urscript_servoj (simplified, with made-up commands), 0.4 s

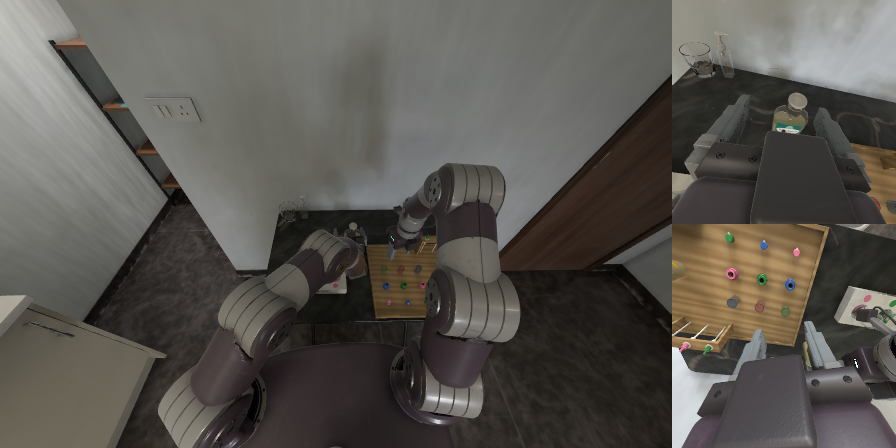R joints 13 25 27 95 1 31 150, 446 -275 225, 3 0 -100, -27 96 0, 56. L joints -43 56 32 69 50 -53 -19, 585 -116 190, 93 -4 -35, -4 -100 0, 94. Torso joints 765. Base. Head -6 49. Camera 21 -10 894, 66 -6 -75, -10 -100 0
right: servoj([0.2236, 0.4315, 0.4735, 1.6636, 0.0177, 0.5476, 2.6261])
right: rq_move(102)
left: servoj([-0.7520, 0.9704, 0.5597, 1.1997, 0.8728, -0.9174, -0.3338])
left: rq_move(0)
set_torso([0.765])
set_base([0.000, 0.000, 0.0000])
set_head([-0.0994, 0.8503])

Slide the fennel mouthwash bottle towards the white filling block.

right: servoj([0.2714, 0.4365, 0.4572, 1.6465, 0.0090, 0.5914, 2.8771])
left: servoj([-0.8035, 1.2517, 0.4620, 0.9669, 0.9323, -0.8935, -0.3850])
set_base([0.000, 0.000, -0.0001])
